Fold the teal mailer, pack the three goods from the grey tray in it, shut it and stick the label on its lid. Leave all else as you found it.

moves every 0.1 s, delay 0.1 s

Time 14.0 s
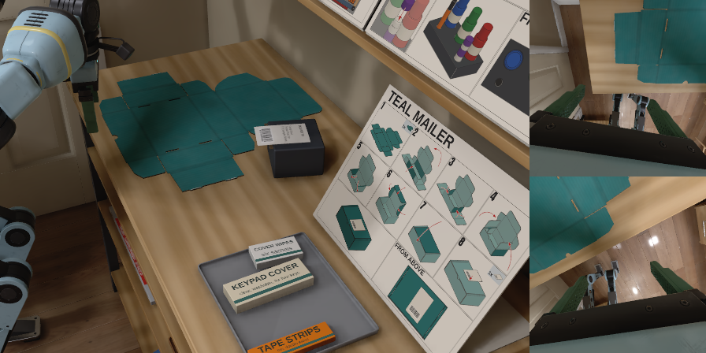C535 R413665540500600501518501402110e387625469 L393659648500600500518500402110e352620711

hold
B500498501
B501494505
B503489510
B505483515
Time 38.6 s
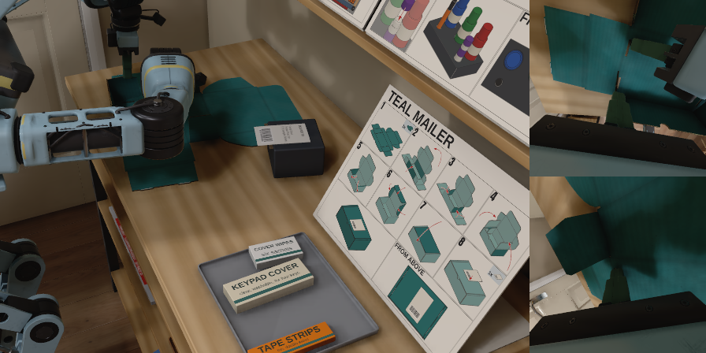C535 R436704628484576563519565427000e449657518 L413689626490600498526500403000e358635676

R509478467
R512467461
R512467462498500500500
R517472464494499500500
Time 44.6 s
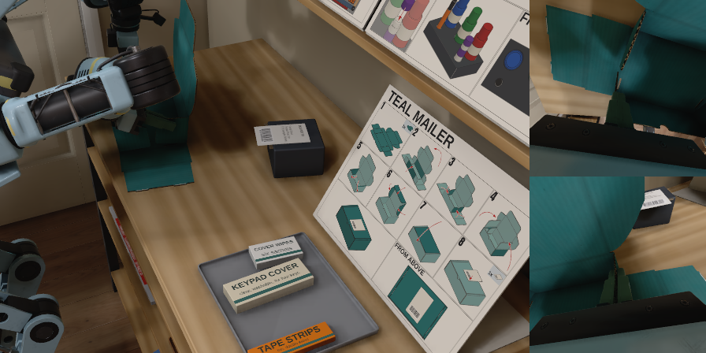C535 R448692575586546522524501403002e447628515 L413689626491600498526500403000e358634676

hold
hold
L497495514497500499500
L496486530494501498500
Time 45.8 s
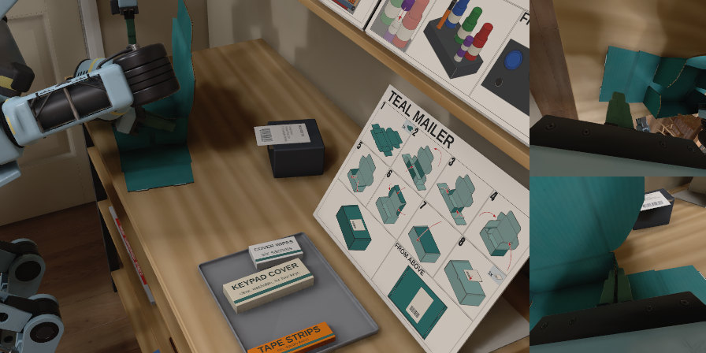C535 R448692575586546523525502403002e447628515 L411686665508592462522462410000e331644689

R502504494511501504500 L502536510
R502504495510501503500 L502537501
R502504497506501502500 L501524498500500500500
L500508499
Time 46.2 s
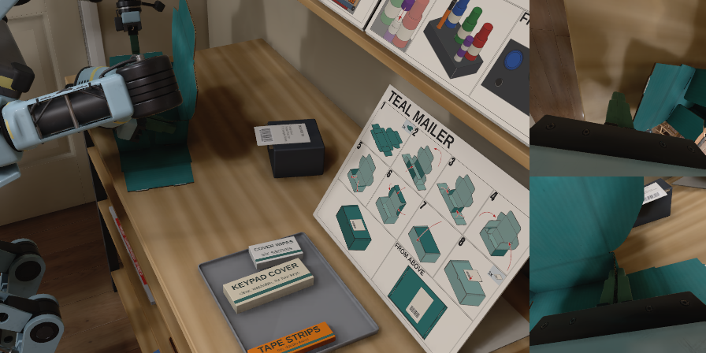C535 R448692572584545530524518405002e449631507 L411702669510591459521458412000e329652690

hold
hold
L505505486
L509508474e509500498
L507500480e506496499
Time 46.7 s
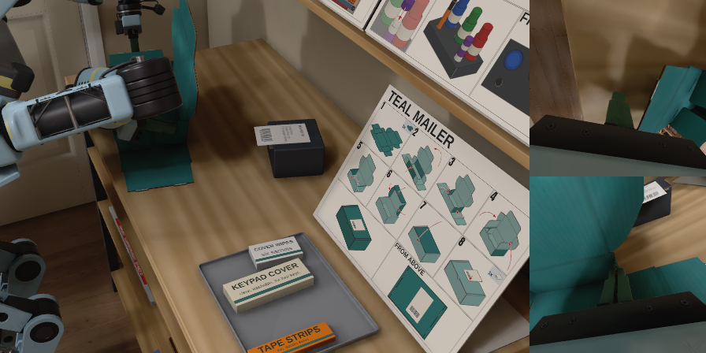C535 R448692572584546530524518405002e449631507 L412703667510591459521458412000e329652690

R501504500499500500500 L502488494
R501504502495500499500 L500479498
R500504504490501498500 L501474494
R500504505488501497500 L504475486
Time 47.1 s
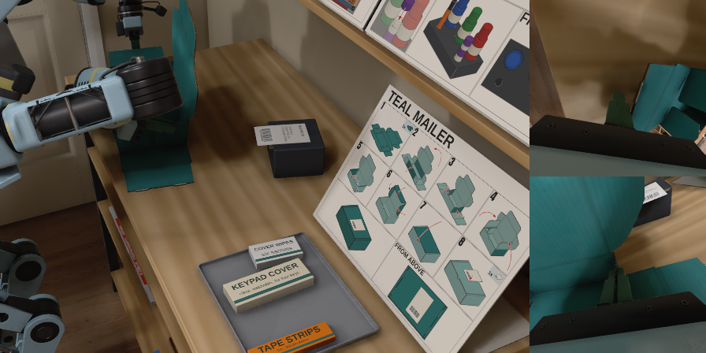C535 R448692573584546529524516404002e449631508 L413699661510591459521458412000e331650689

R500504505488500497500 L506475478
R500504503492500498500 L508472470
L509469466
L509473464e516486494
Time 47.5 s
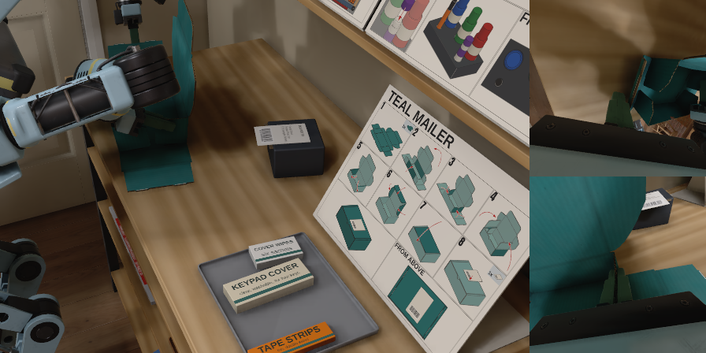C535 R448692574586546521524501403002e447629515 L416685650510591459521458412000e336644688

L509481464e517486494
L509491463
L509499465
R501504500499500500500 L506501478
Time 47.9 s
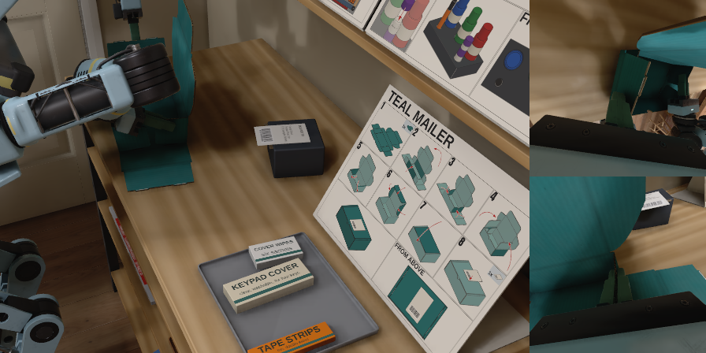C535 R448692575586546522524501403002e447629515 L419678636510591459521458412000e342640685

L502501492
hold
hold
R501504499
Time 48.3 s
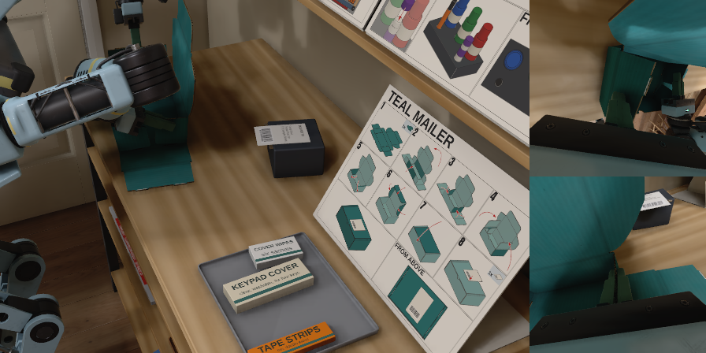C535 R448692575586546522524501403002e447629515 L421678630510591459521458412000e345640684

hold
L501501500
hold
hold
L501502499500500500540
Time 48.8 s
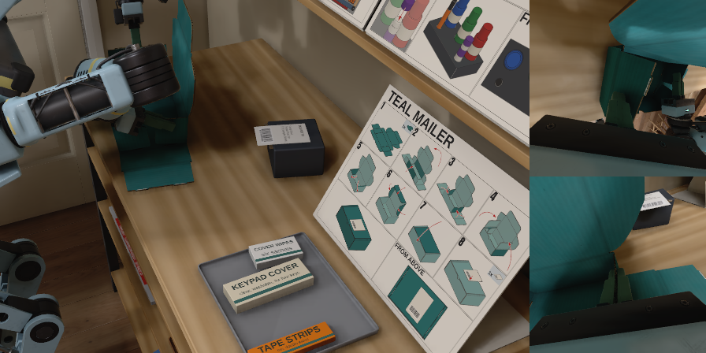C535 R448692575586546522524501403002e447629515 L421678631510591459521458412000e345640684

L502505498500500500540
L502510497500500500540
L502514495500500500531
L502516493501500501500
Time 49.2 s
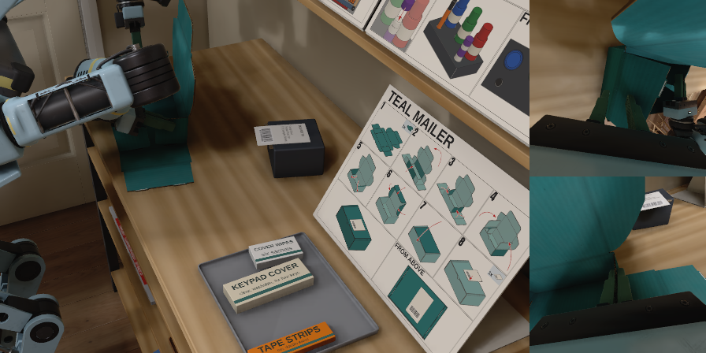C535 R448692575586546522524501403002e447629515 L421682629510591459521458412044e346642684

L503516491503500501500
L504517489507499500500
L505519489511498499500e513493493
L507519492515498498500
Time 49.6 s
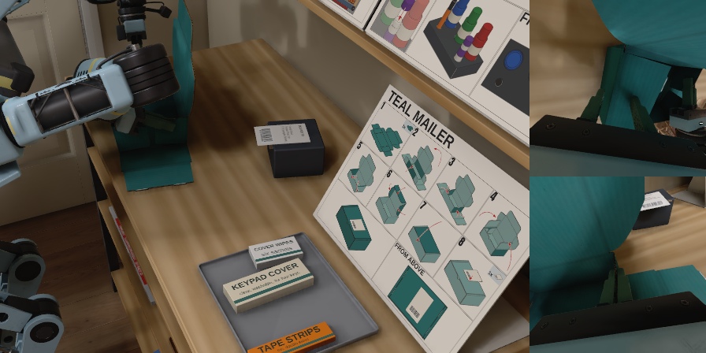C535 R448692575586546522524501403002e447629515 L422688626510593465522464409046e349643683

L507519496519498496500
L507521499520497494500
L508522502520497491500
L509518507518498487500
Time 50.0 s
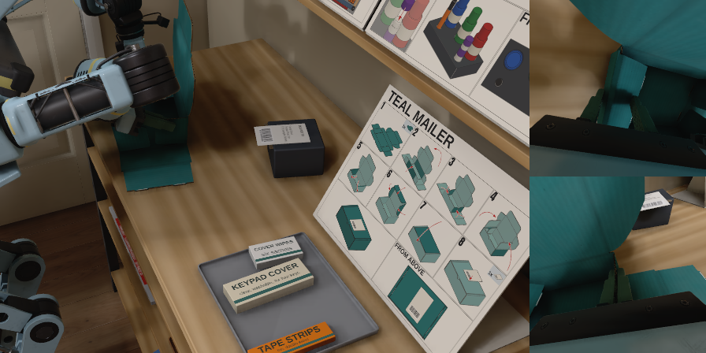C535 R448692574586546522524501403002e447629515 L425697624521598495523490403046e356638678

L510513510515499484500
L510508512511499482500
L509505512506499482500
L505502508503500488500
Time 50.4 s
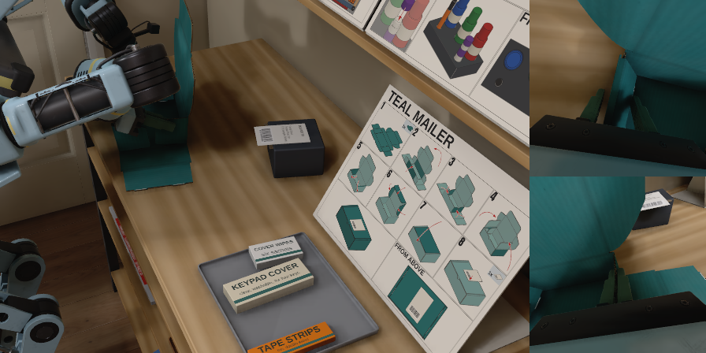C535 R448692574586546522524501403002e447629515 L429700628545589511523500403047e354640680

hold
hold
L501500502500500500460
L501499502500500500460
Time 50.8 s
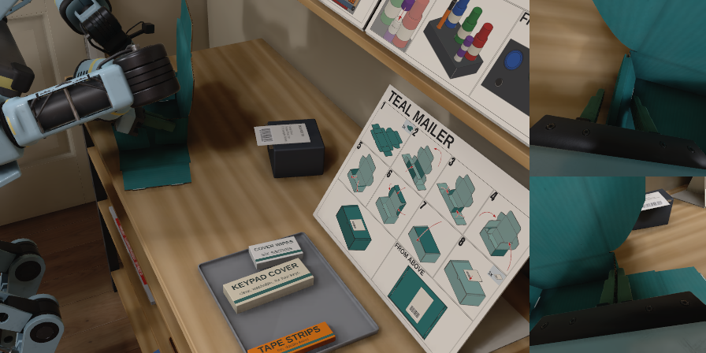C535 R448692574586546522524501403002e447629515 L430701629549587511523500403046e353641680

L500498502500500500461
L500496501
L500496500
L501496500501499500500
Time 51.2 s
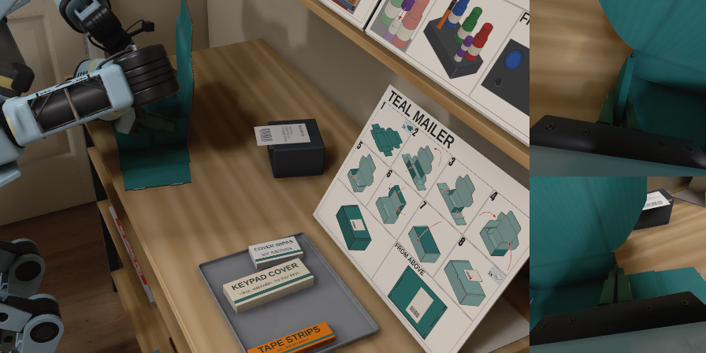C535 R448692575586546522524502403003e447629515 L429700629549587511522499403013e352640681

hold
hold
hold
hold
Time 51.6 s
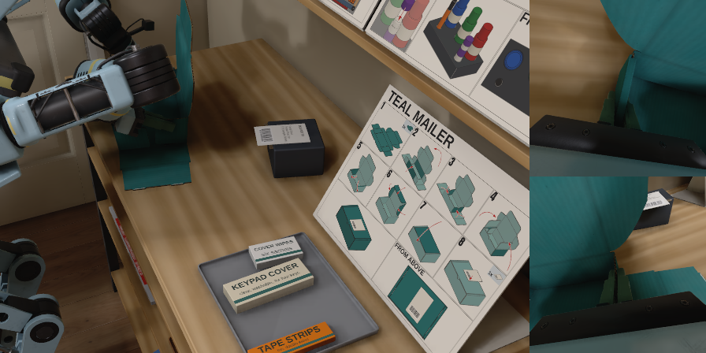C535 R448692574586546522524502403003e447629515 L429699630548587511523500403011e352640681

L501505498
L501510497
L501513498
R500504501499500501500 L501513499
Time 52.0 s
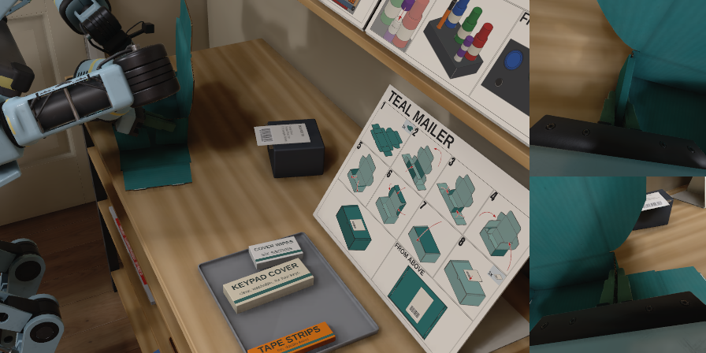C535 R448692574586546521524501403003e447629515 L429701629549586510522499402010e352641681

L501516499e506502497
L501519499e506505497
L501519499
hold
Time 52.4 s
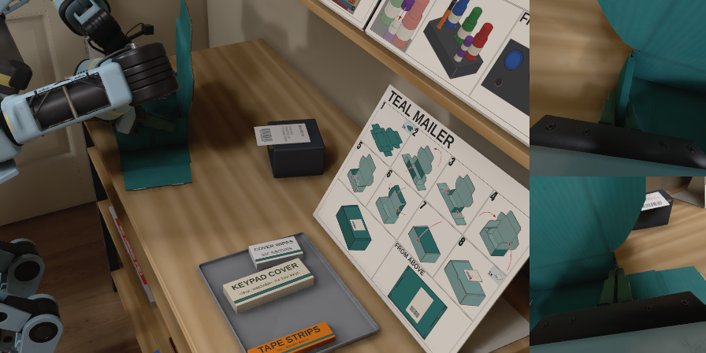C535 R448692574586546521524501403002e447628515 L430702629550586510522499402010e352641681

hold
L500519499
L500522499
L500522499
hold
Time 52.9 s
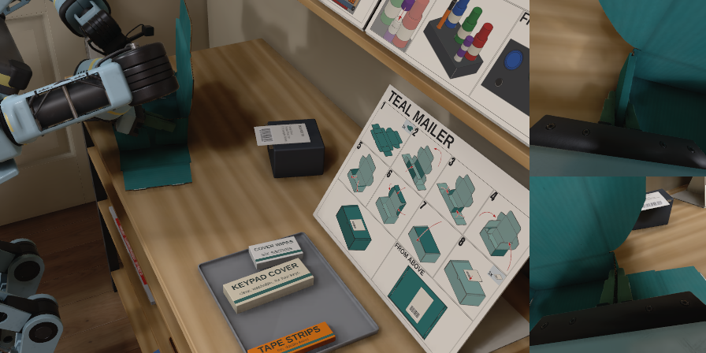C535 R448692574586546521524501403002e447628515 L430703629550586510522499402010e352642681

hold
L501524499
L501526499
R501503501 L501526499
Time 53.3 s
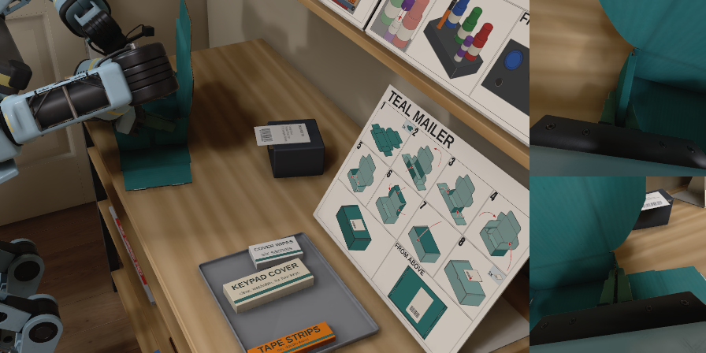C535 R448692574586546522524501403002e447628515 L430703629550586510522499402010e352642681

L501526499
hold
hold
hold
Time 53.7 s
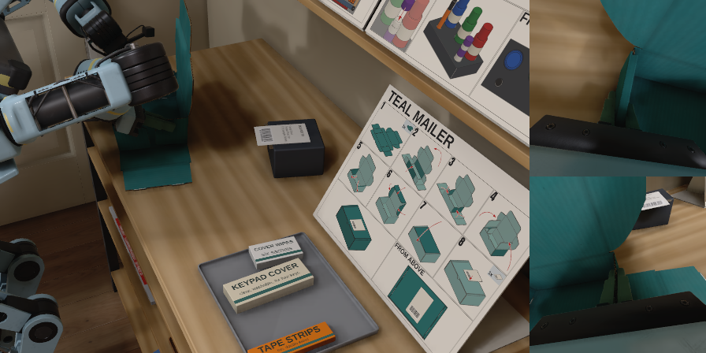C535 R448692574586546522524501403002e447628515 L429703629549586510522499402009e352642681

L501525499
hold
R501503501
L501525499501498501506
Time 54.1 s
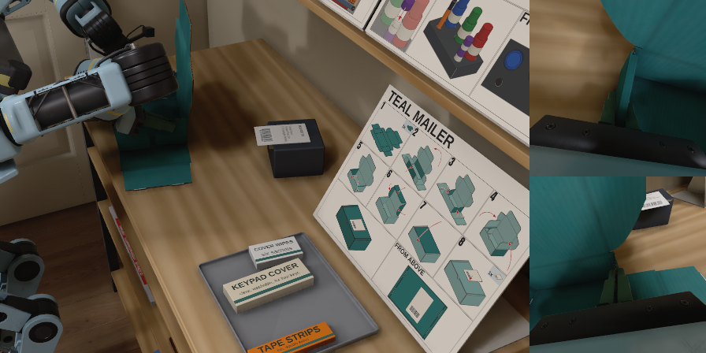C535 R448692574586546522524501403002e447628515 L429703629549586510522499402009e352642681

hold
hold
hold
L502522499502499498500
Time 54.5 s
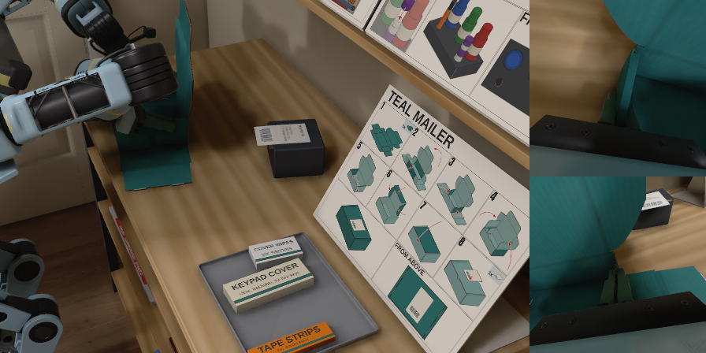C535 R448692574586547522524501403002e447628515 L429704629547588510522499403010e353642680

hold
hold
hold
hold
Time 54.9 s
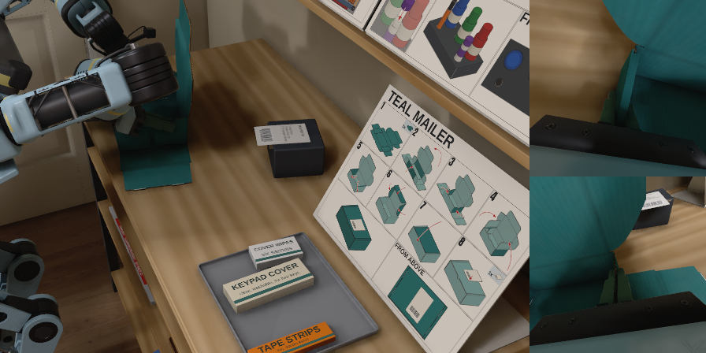C535 R448692574586547522524501403002e447628515 L429704629547588510522499402010e353642680

L502516499502501498490
L502510500502502498500
L502504500503502498500
L501499501
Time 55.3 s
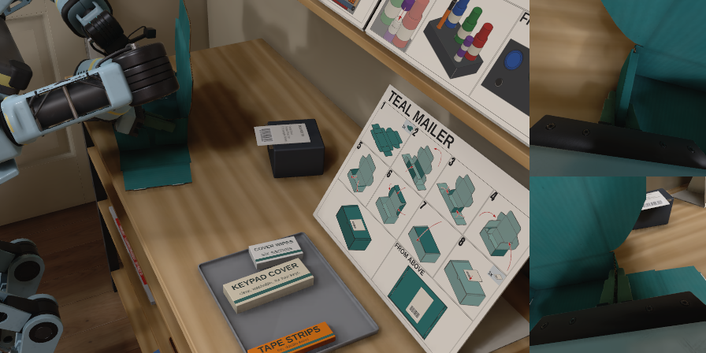C535 R448692574586547522524501403002e447628515 L429704629547588510521500402009e353642680

L501497501503501498500
L502496501
hold
L501499501
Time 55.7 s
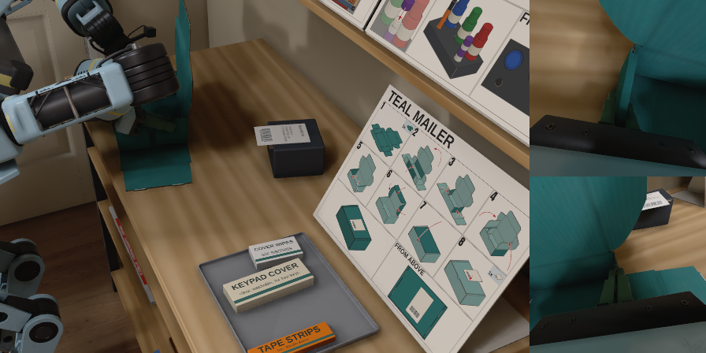C535 R448692574586546522524501403002e447628515 L429703629547588512520502402009e353641680

hold
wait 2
L501503501
L501507501
L501509501
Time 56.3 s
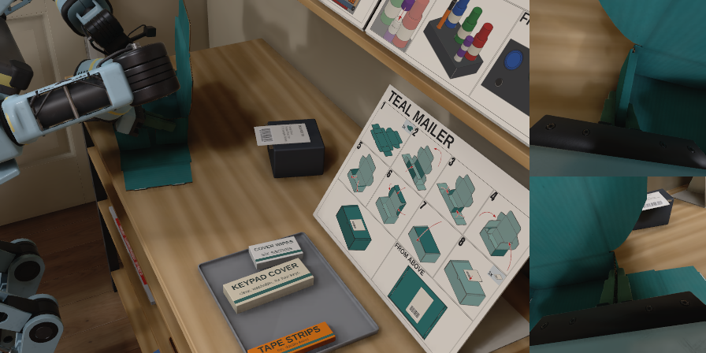C535 R448692574586546522524501403002e447628515 L429703630547588511520501402009e352642681

L500510502
L500514502
L500517502
hold
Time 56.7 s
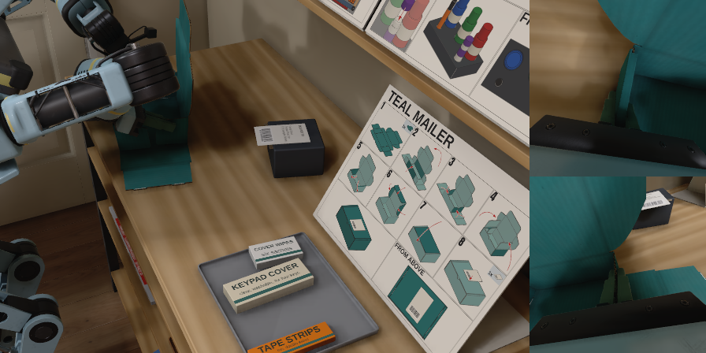C535 R448692574586547522524501403002e447628515 L429704630547588510520501402009e352642681

hold
L500511502503500498510
L500505501504500498506
L500500501505499498500
L500496501505500498500
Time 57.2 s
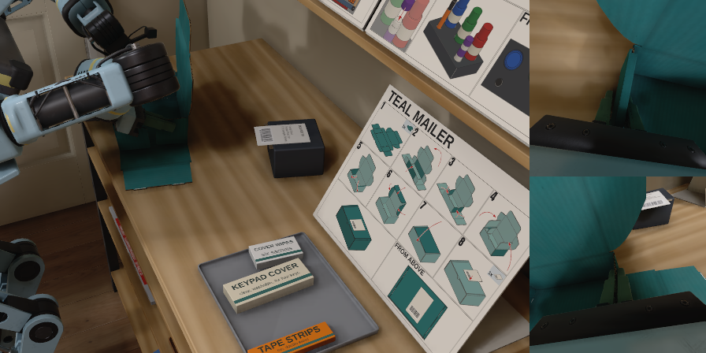C535 R448692574586547522524501403002e447628515 L429704630546588512520503402019e353642680

L500495501506500499500
L501496501506500499500
hold
hold
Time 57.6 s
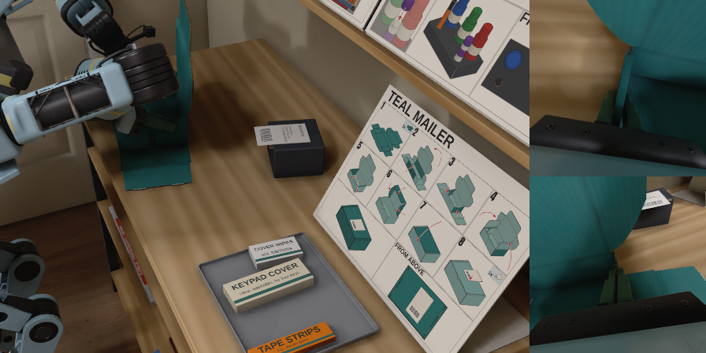C535 R448692574586547522524501403002e447628515 L429702630547586518519510402016e355640679

L500500500500499500500
hold
L500500500500500500492
L500500500500500500492
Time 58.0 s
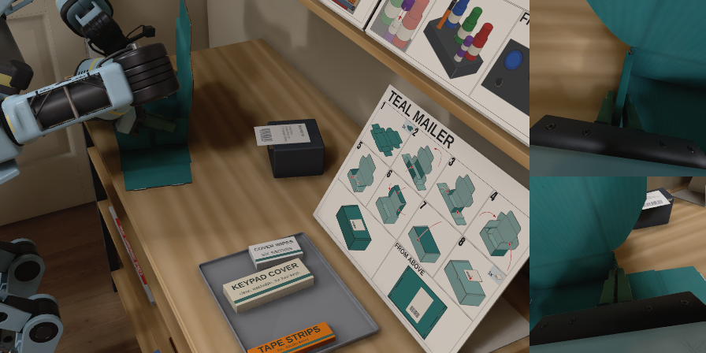C535 R448692574586547522524501403002e447628515 L429702630547586519520510403016e355640679

L500500500501500500492
L500501501501499501493
L500501501502499501494
L500502501503499501494e505495497
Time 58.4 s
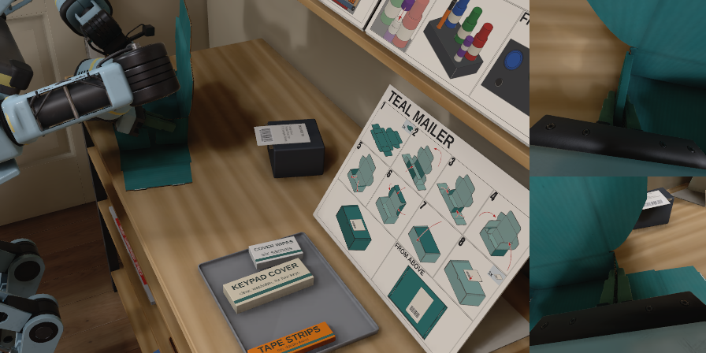C535 R448692574586547522524501403002e447628515 L429701630548586517519508402012e354640679

hold
hold
hold
hold
hold
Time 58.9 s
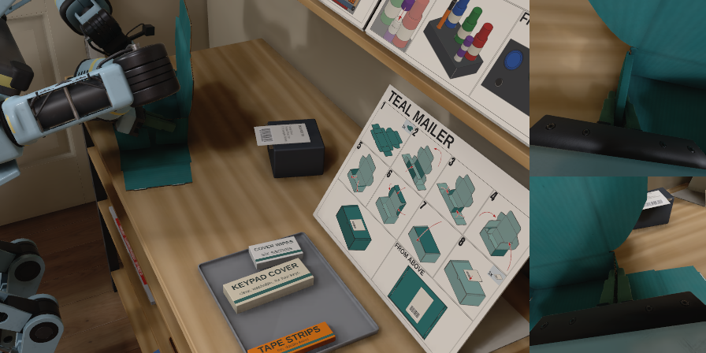C535 R448692574586547522524501403002e447628515 L429701630548586516519507402011e354639679

L500506502
L500511502
L500514502
L500515502
L500518502
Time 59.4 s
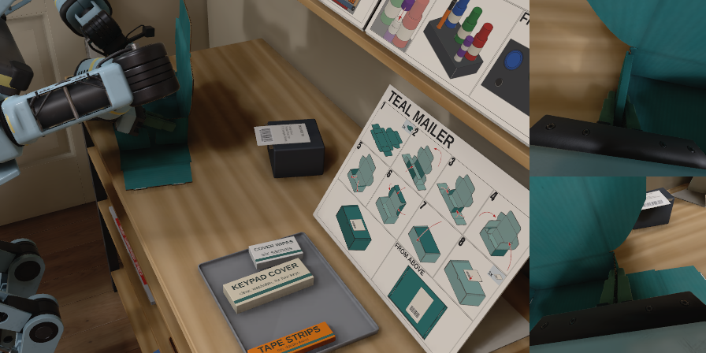C535 R448692575586547522524501403002e447628515 L429702630548586515519507402012e354640680

L500520502
L500520502
hold
hold
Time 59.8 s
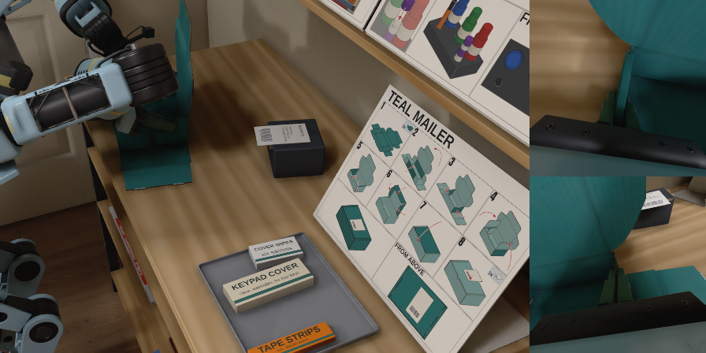C535 R448692575586547522524501403002e447628515 L429703630549586515519507402012e354640680

L500519502
hold
hold
L500520502504499502504
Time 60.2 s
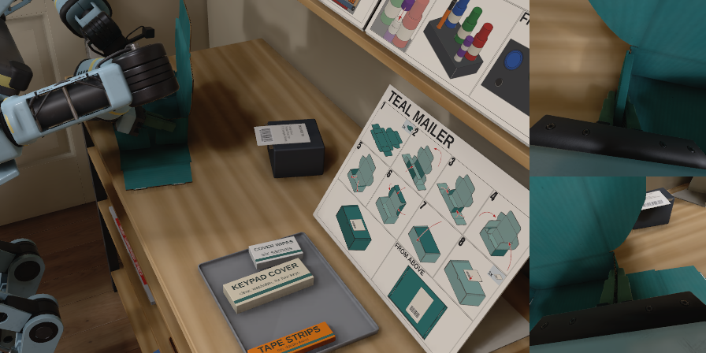C535 R448692575586547522524501403002e447628515 L429703630549586515519507402012e354640680

L500522502
L501522502504499501504
L501523502
L501523502
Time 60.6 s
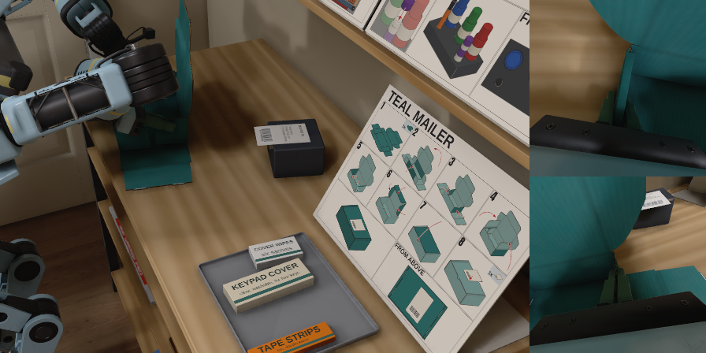C535 R448692575586547522524501403002e447628515 L429704630547587516519507402013e354641679

hold
hold
R500495499498503504524 L501515501500498499490
R501487499497505508500 L502508499496498498500
R505476500496504512500 L502504499496499498500
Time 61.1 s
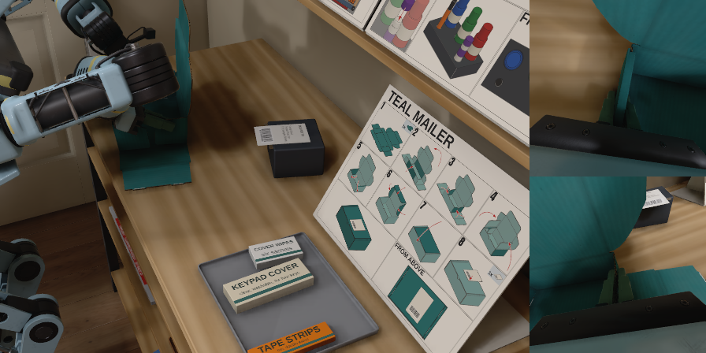C535 R448691574584550519522500403012e447628514 L429704630547587513520504402011e353641680

R506473501496501515500 L502501499498500498495
R505481500498500511500 L502501499500500498495
R502493500 L502501499501500498495
hold
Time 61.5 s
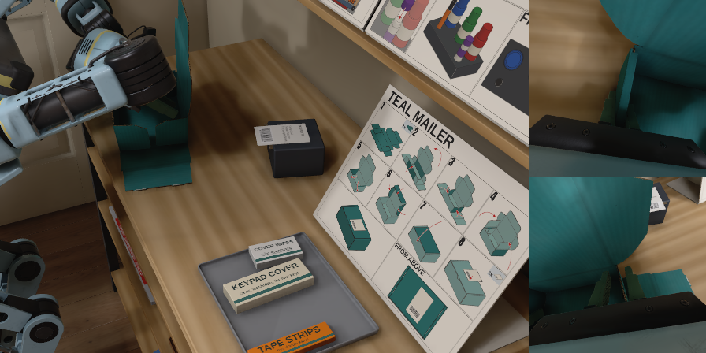C535 R450681574575564516520500402026e447621504 L429704629548587510520500402009e352642681

R500501501
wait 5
R500501500
hold
hold
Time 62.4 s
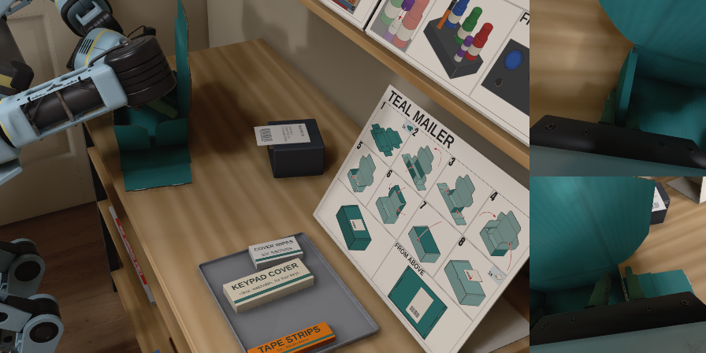C535 R450682574575564516520500402026e447621505 L429704629548587510520500402009e352642681

hold
R500503479502498512474
R498505458505496524500
R498504448507495529500e495515400
R496503450507494529500e483519404
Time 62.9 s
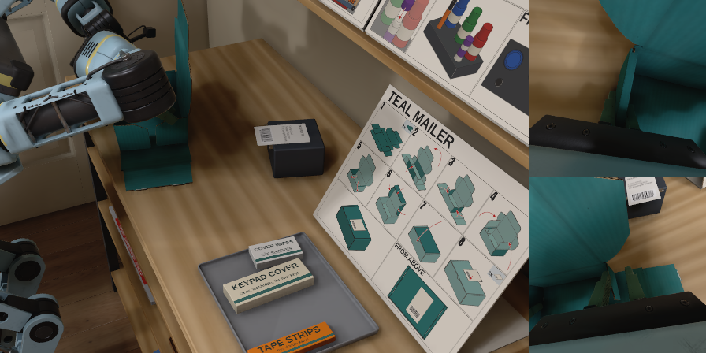C535 R449683566563575520522507403026e448624488 L429704629548587510520500402009e352642681

R496502452507494529500e473525411
R495503452506495529500e467527422
R495503454506495529500
R495505458507495527500 L500501501500500498500
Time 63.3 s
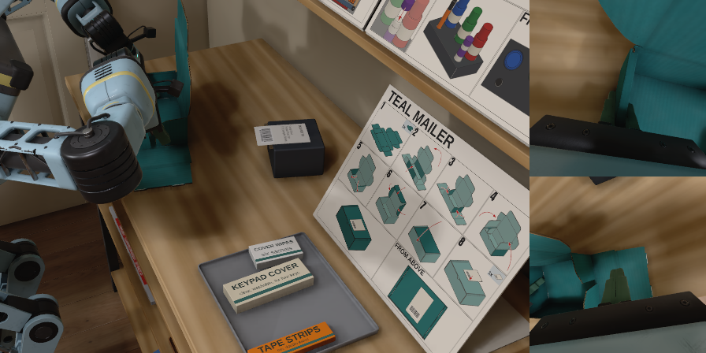C535 R447684544524591533523528407000e437634450 L429704629548587509520500402009e352642681

R497515468505496521500 L500502501495499498500
R498526479503497513500 L500502502491500497500
R498535492 L500502502488500496500
R499537500 L500501502489500496500
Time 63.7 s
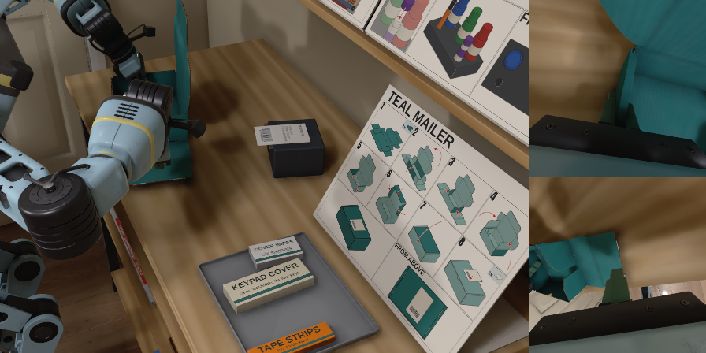C535 R445692529492590542518543411000e425645434 L429703629549587502520490403009e347644683

R499524502 L501501501493500497500
R500508501
hold
hold
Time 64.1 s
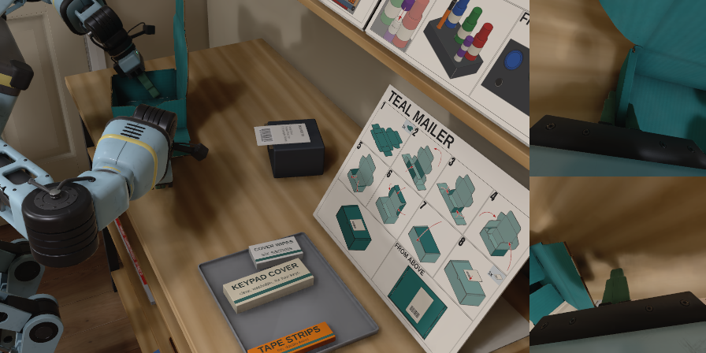C535 R445701530492591542518542411000e426646434 L429703629551586494520482404009e345645685

hold
R500500500500500501500
R501500500
hold
hold
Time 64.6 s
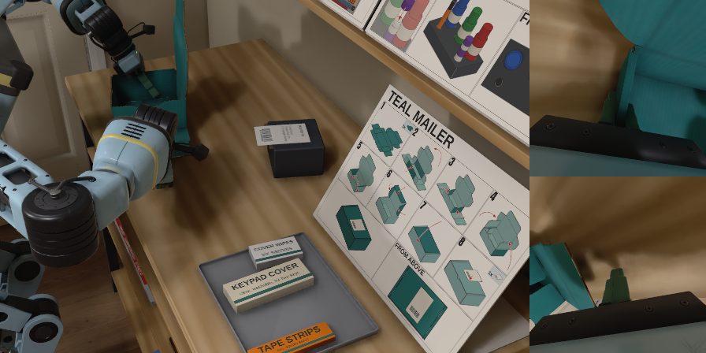C535 R445701530492591542517543411000e426646434 L429703629551586494520482404009e345645685

hold
R498505515
R496508527e521494522
R497499520e515493516 L501502501
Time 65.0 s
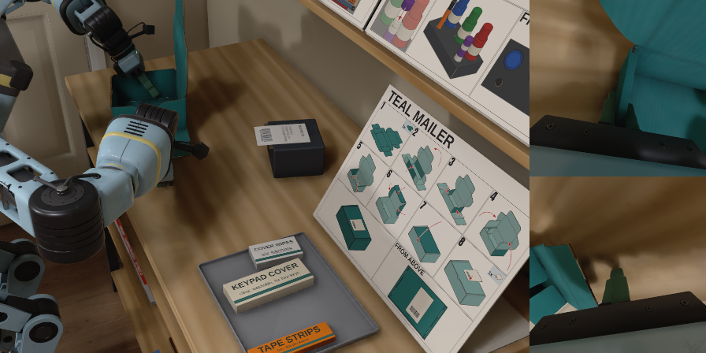C535 R444702536491591541517542411000e431645439 L429703629551586494520482404009e345645685

R499487507e503494506 L501502501501500499500
R499479502e500493501 L501501500506500499500
R499476505 L501501499510500500500
R498475514 L501502499512500501500
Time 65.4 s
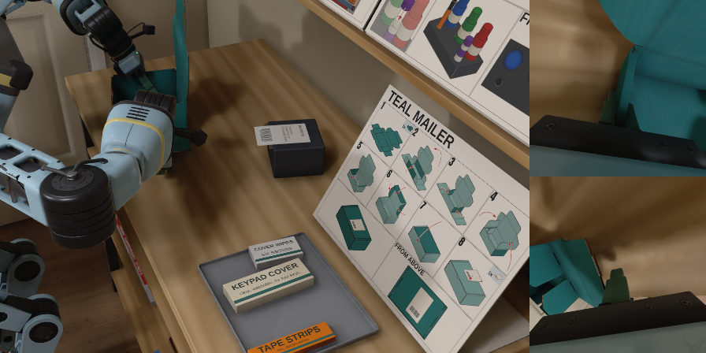C535 R444696538492591542517543411000e432643441 L429703629551586499520487403009e346644684

R495476523 L501502499511500502500
R494472530 L501502500507500500500
R493469534e517479533 L500502500503500499500
R492473536e515476534
